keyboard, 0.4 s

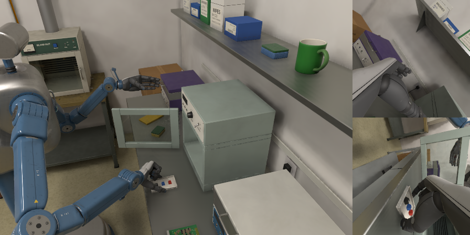R -126 1032 1025, 69 71 17, -24 0 97, 53, tips 21 16 177, 22 118 178, 9 62 93, -14 58 83, -30 58 75. L -197 698 1582, 87 6 -49, -49 -8 -87, 136, tips 21 15 175, 30 -148 177, 6 -149 178, -18 -150 173, -40 -147 146. Camera 1051, -2 52 85, 100 4 0

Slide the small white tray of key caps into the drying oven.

R> d4 r43 w5 x15 thumb -1 7 0 index 0 -6 0 middle 0 3 -3 ring -1 2 -2 little -1 1 -3
